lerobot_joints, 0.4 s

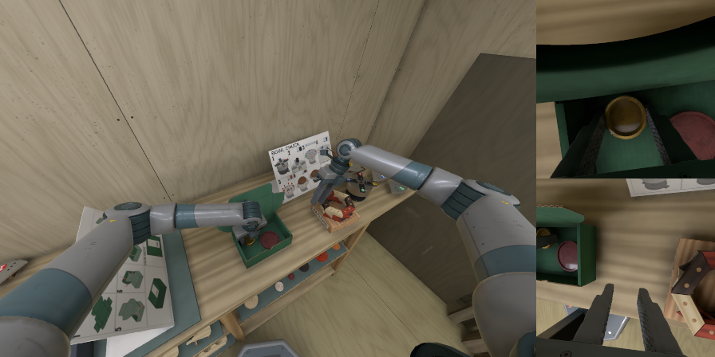R joints 66 48 -72 89 91 -83 20, 623 -273 181, -9 29 -95, 29 -91 -31, 34. L joints 63 17 -98 95 51 -81 109, 567 34 21, 19 9 -98, 41 -91 0, 57. Torso joints 902. Base. Camera 140 -10 773, 74 -7 -67, -10 -99 0
{"right_j1.pos": 66.1, "right_j2.pos": 47.5, "right_j3.pos": -71.6, "right_j4.pos": 89.0, "right_j5.pos": 90.7, "right_j6.pos": -83.4, "right_j7.pos": 20.3, "right_grip.pos": 27, "left_j1.pos": 63.5, "left_j2.pos": 16.6, "left_j3.pos": -98.3, "left_j4.pos": 94.5, "left_j5.pos": 50.9, "left_j6.pos": -81.2, "left_j7.pos": 109.2, "left_grip.pos": 45, "t1.pos": 901.7, "forward.pos": 0.0, "left.pos": 0.0, "turn_left.pos": 0.0}

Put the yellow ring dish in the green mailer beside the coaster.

{"right_j1.pos": 66.1, "right_j2.pos": 47.5, "right_j3.pos": -71.6, "right_j4.pos": 89.0, "right_j5.pos": 90.7, "right_j6.pos": -83.4, "right_j7.pos": 20.3, "right_grip.pos": 27, "left_j1.pos": 63.3, "left_j2.pos": 16.7, "left_j3.pos": -98.3, "left_j4.pos": 94.4, "left_j5.pos": 50.7, "left_j6.pos": -81.0, "left_j7.pos": 109.2, "left_grip.pos": 52, "t1.pos": 901.7, "forward.pos": 0.0, "left.pos": -0.2, "turn_left.pos": 0.0}
